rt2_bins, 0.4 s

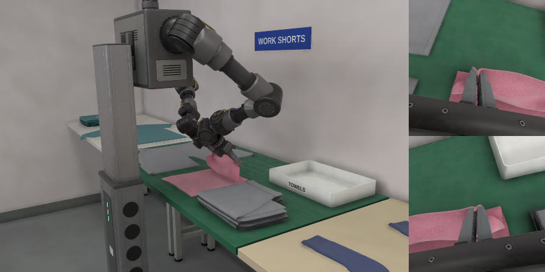R 384 -76 104, 70 0 -71, 0 -100 0, 4. L 381 100 105, 69 0 -72, 0 -100 -1, 5. Base. Camera -533 -1414 566, 48 85 -21, 87 -50 -3

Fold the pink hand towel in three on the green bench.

0 150 129 153 128 135 128 255 150 128 153 127 135 128 255 128 128 128
